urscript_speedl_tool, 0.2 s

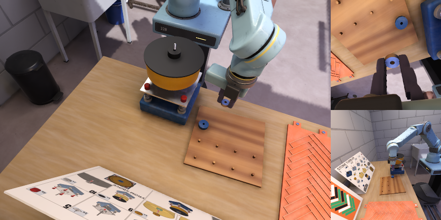R 183 454 350, 0 100 -1, -82 1 57, 19. Base. Camera 605, 2 82 58, 100 -3 0

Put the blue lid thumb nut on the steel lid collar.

speedl(in_tool([-0.008, 0.136, -0.239, 0.00, 0.00, 0.00]), a=5)
rq_move(255)
set_base([0.000, 0.000, 0.00])
